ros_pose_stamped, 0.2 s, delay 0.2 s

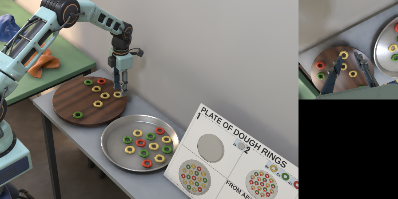R 632 99 81, -1 -1 -100, -20 -98 1, 47. Base. Camera -238 -874 1110, 57 52 -64, 71 -70 6
pose: {position: {x: 0.6315, y: 0.0985, z: 0.0812}, orientation: {x: 0.995, y: -0.103, z: -0.003, w: 0.006}}
gripper: {position: 0.0468}
base: {forward: 0.0000, left: 0.0000, turn_left: 0.000}

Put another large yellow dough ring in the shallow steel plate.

pose: {position: {x: 0.6324, y: 0.1166, z: 0.0721}, orientation: {x: 0.995, y: -0.098, z: 0.000, w: 0.002}}
base: {forward: 0.0000, left: -0.0003, turn_left: 0.000}
